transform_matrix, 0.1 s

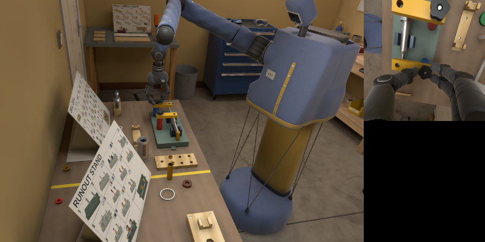R 710 -341 134, 0 0 -100, 97 -26 0, 26, tips 0 -25 177, 15 23 178, -15 24 178. Base. Camera 1402 783 845, -52 -67 -53, -82 57 8
matrix: 0.259 0.966 -0.001 0.710 0.966 -0.259 -0.005 -0.341 -0.005 0.000 -1.000 0.134; gripper: 0.026; thumb: 0.000 -0.025 0.177; index: 0.015 0.023 0.178; middle: -0.015 0.024 0.178
base: 0.000 0.000 0.000

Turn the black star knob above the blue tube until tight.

matrix: -0.027 1.000 -0.001 0.710 1.000 0.027 -0.004 -0.340 -0.004 -0.001 -1.000 0.135; gripper: 0.031; thumb: 0.000 -0.028 0.177; index: 0.015 0.026 0.178; middle: -0.015 0.027 0.178
